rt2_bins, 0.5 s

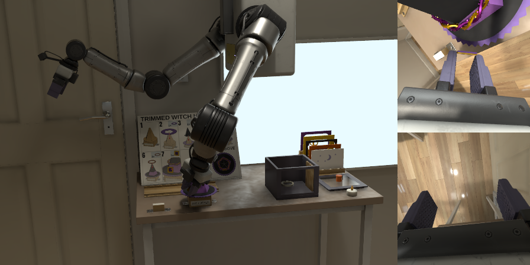R 726 -170 411, 50 0 -87, 0 -100 0, 94. L 265 89 86, 30 -38 -88, -58 66 -48, 24. Base. Camera 399 1548 628, -11 -97 -23, -99 13 -3

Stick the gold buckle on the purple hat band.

0 128 128 128 128 128 128 0 116 130 130 124 174 182 203 128 128 128
